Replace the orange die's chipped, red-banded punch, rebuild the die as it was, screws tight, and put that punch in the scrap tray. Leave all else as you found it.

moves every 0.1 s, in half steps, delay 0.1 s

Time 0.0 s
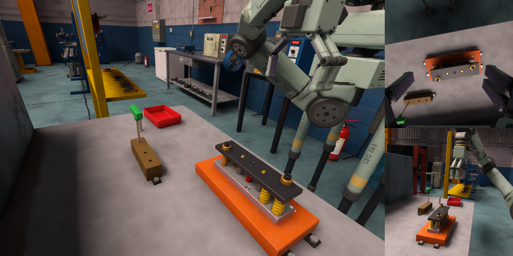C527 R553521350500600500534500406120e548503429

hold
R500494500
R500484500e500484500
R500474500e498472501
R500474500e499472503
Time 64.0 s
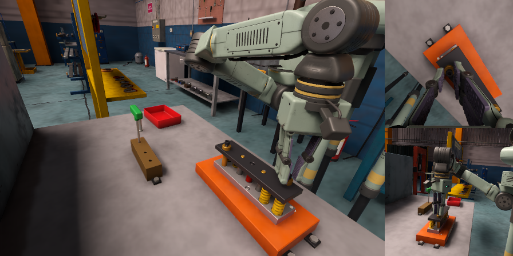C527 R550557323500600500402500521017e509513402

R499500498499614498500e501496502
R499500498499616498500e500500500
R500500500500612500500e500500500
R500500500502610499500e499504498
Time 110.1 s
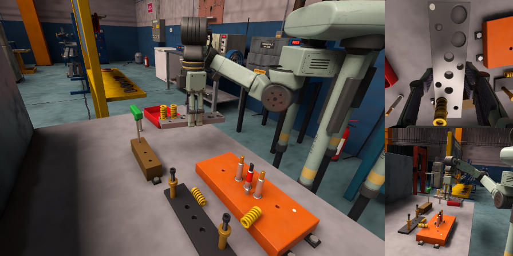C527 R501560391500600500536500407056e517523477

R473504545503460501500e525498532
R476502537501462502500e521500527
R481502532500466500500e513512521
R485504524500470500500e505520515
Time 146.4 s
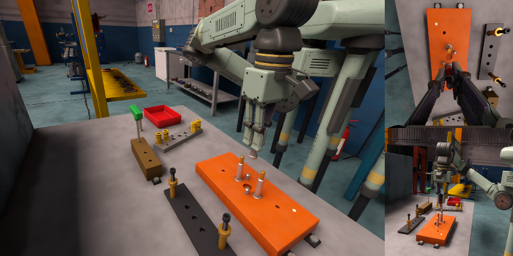C527 R536548339500600500413500450012e507509422

R452492579
R445500590
R442506593
R441510595
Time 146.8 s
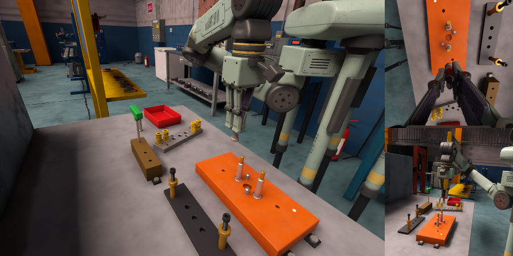C527 R527546354500600499413500450012e505512438

R443512595e523516602
R441514597e535508606
R443514597e546498603
R443514595e543510593
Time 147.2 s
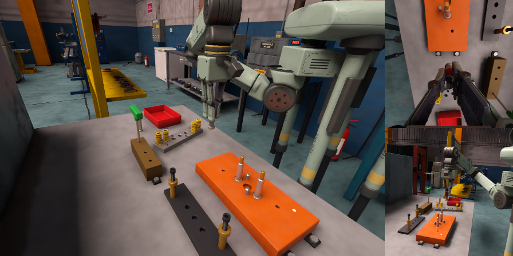C527 R515548374500600500413500450012e509517460

R441516595e550508587
R441518595e554506581
R443518595e558500574
R443518595e557500565
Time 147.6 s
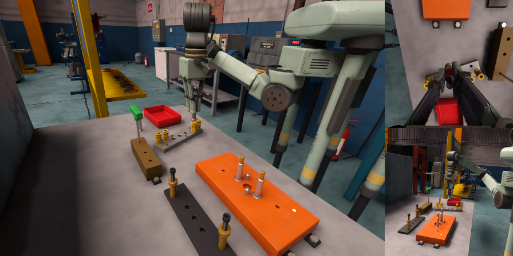C527 R502552395501600500413500450012e520519479

R443518595501500502500e547512554
R443520595e548510550
R444520592e547502541
R444520592e538508534
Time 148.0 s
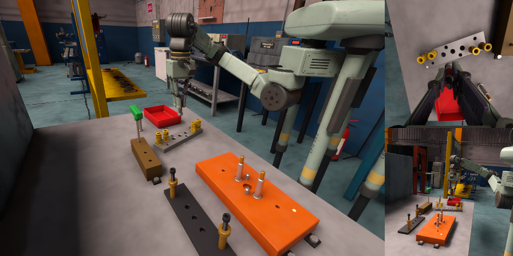C527 R490556415500600499413500450012e531521492

R442520593e528516529
R442522593e532498521
R446520587e526494515
R452518583
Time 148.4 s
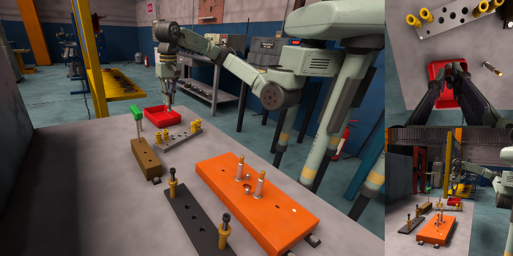C527 R479560433501600499413500450012e538522498

R460514566
R471510545
R484506522
R494502508
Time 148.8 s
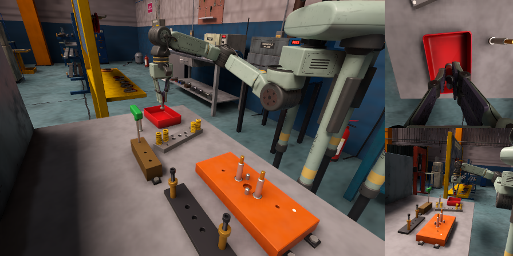C527 R469564449500600499413500450012e541524500

hold
hold
hold
hold
R501514497
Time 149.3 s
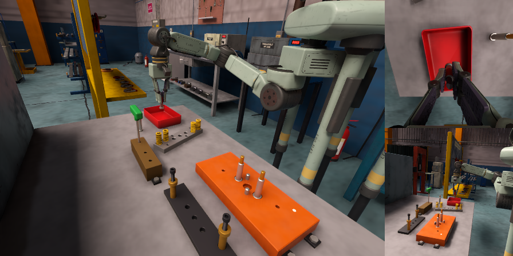C527 R468564451500600500413500450012e541524500

R503530495501500502500
R501546497
R500552500
R500544500
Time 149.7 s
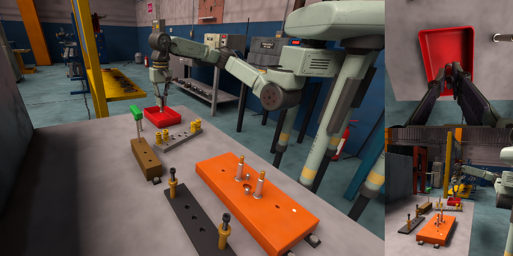C527 R468570450499600500413499450011e541527501

R500530500
R502514499
hold
hold
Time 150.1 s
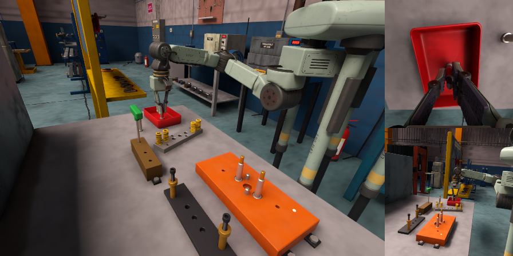C527 R468577450499600500413499450011e541531503

hold
hold
hold
R499498503
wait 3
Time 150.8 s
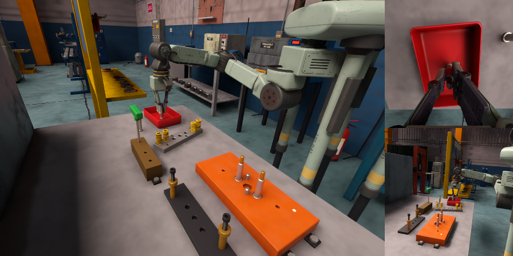C527 R468577450499600500413499450011e541530503

R499500498500500500520
hold
R500500500
hold
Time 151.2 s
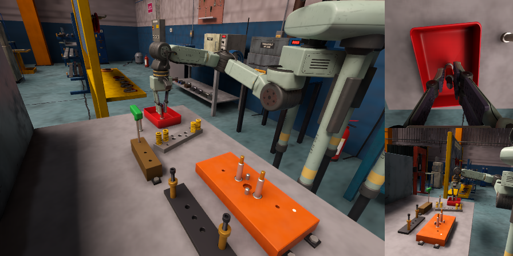C527 R468577450499600500413499450020e541530503

hold
hold
R500492500
R500480500
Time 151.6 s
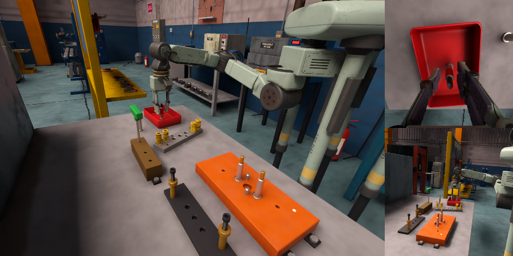C527 R468577450499600500413499450032e541530503

R500462500
R500442500
R497436497500498500500
R493446492
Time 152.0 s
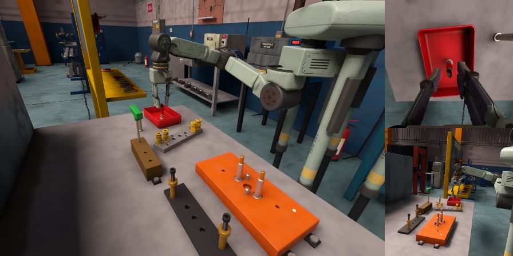C527 R468569450499600500413499450032e541527502

R482464478500494500500
R467480458500490500500
R452492438502484499500
R438502421502478499500
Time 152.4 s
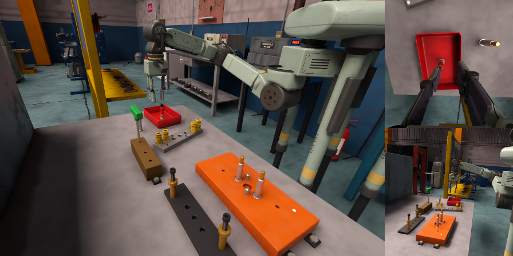C527 R463560444499600500416499445032e536522497

R435508418500476500500
R440510427500478500500
R453510442500482500500
R468508460501488502500
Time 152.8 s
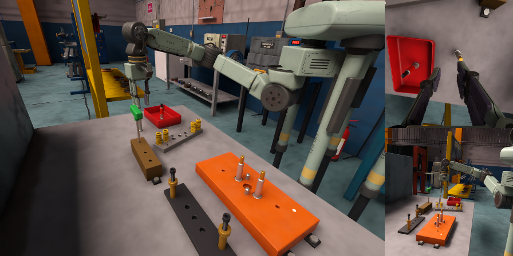C527 R450562427501600500427501432032e521523482

R482506478499494503500
R491502492
hold
R500500500
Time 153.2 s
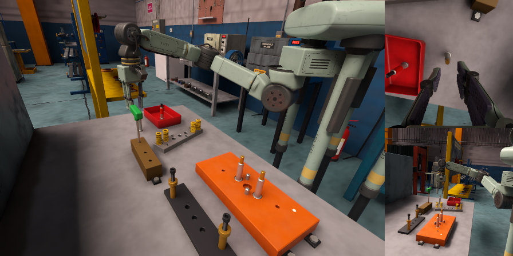C527 R447563423500600500429500429032e516523477

hold
R506504498
R514508491
R516520491
R512536492
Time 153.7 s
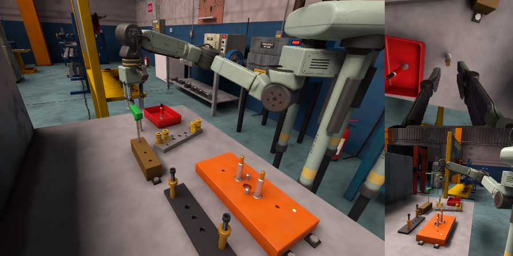C527 R448564422500600500429500429032e517524478

R505550496
R502556499
R500548500
R500536500
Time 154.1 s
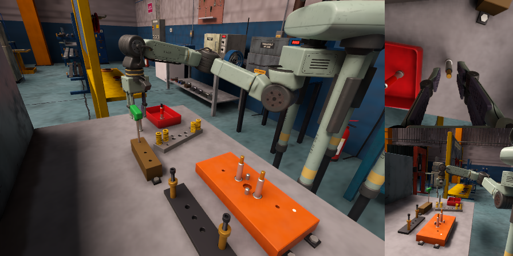C527 R450573421500600500429500429032e517528480

R500520500
hold
hold
R500500500
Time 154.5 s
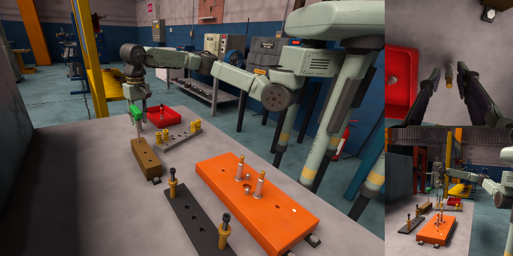C527 R450578421500600500429500429032e517531481

hold
R500500500500500500468
hold
hold
hold
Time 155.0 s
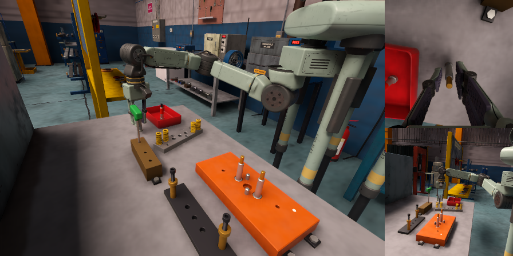C527 R450578421500600500429500429022e517531481

hold
hold
hold
hold
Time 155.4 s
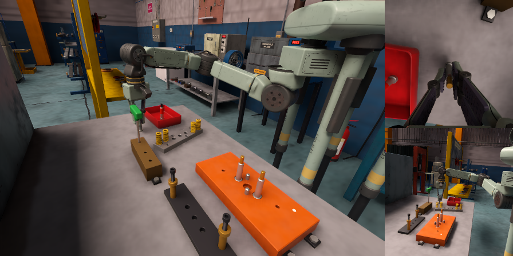C527 R450578421500600500429500429012e517531481

R500492500
R500480500
R506468494
R516460484
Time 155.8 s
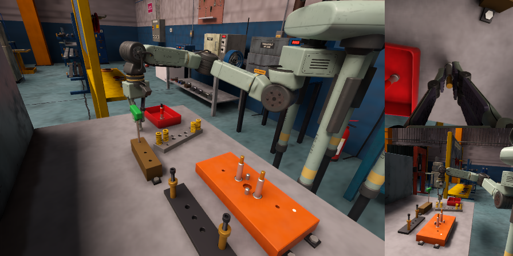C527 R450576421500600500429500429012e517530481

R533454466502502499500
R553452449
R565454436500504500500
R572458430
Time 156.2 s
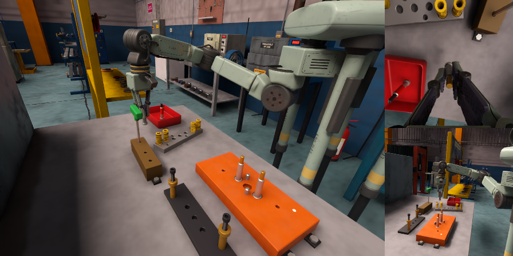C527 R458566413499600501429500430012e517524479

R577462426499504498500
R576466424499506498500
R574470425499508498500
R576470424499508498500
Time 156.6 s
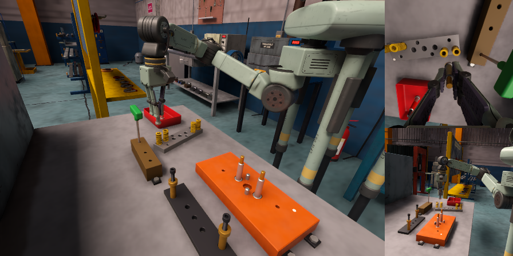C527 R475558397499600500426500433012e518518475

R578472424499510498500
R578472424497510499500
R578476424497510499500e481488454
R578476424499510498500e476492447
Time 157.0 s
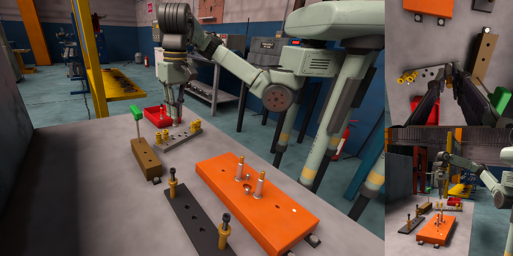C527 R491552381499600500421500438012e516510468

R578480424499510498500e473496437
R578480424500510500500e474496433
R578482424500508500500e479492429
R579484421499508498500e478498419
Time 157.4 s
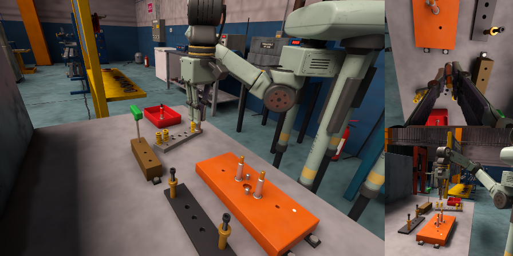C527 R508548365499600501417500444012e511509455

R578488424497506499500e484496419
R579490421497506499500e486498412
R578494424e487504408
R572502430500504500500e495498413
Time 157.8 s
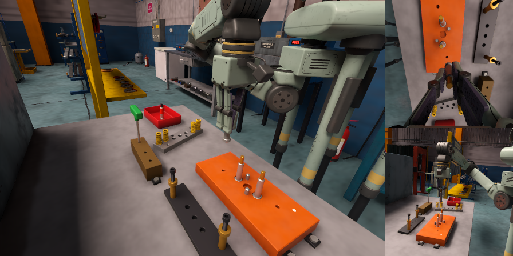C527 R525545349500600500414500448012e508508437

R558512445e504492436
R540522462e500504456
R522538478e484536470
R508558491e475552483
